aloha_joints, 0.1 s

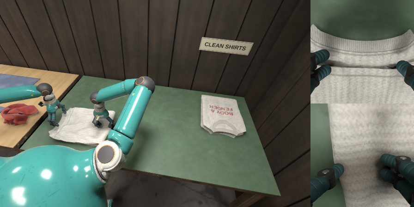R joints 137 62 -113 118 104 -62 -1, 443 -131 833, -1 0 -100, 24 97 0, 49, tips 0 -34 145, 12 32 147, -12 32 147. L joints 116 63 -84 103 -83 82 51, 514 148 848, 0 1 -100, 97 -24 0, 90, tips 0 56 146, 12 -52 146, -12 -51 147. Torso joints 375. Base. Camera -227 -332 1652, 71 -13 -69, -13 -99 5
[2.019, 1.091, -1.471, 1.793, -1.447, 1.427, 0.896, 0.72, 0.000, 0.056, 0.146, 0.012, -0.052, 0.146, -0.012, -0.051, 0.147, 2.388, 1.082, -1.971, 2.053, 1.818, -1.074, -0.026, 0.39, 0.000, -0.034, 0.145, 0.012, 0.032, 0.147, -0.012, 0.032, 0.147, 0.375, 0.000, 0.000, 0.000]

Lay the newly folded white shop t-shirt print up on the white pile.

[2.031, 1.099, -1.462, 1.799, -1.434, 1.442, 0.888, 0.60, 0.000, 0.049, 0.146, 0.012, -0.040, 0.146, -0.012, -0.039, 0.147, 2.402, 1.092, -1.961, 2.057, 1.830, -1.090, -0.031, 0.42, 0.000, -0.035, 0.145, 0.012, 0.034, 0.147, -0.012, 0.033, 0.147, 0.375, 0.000, 0.000, 0.000]
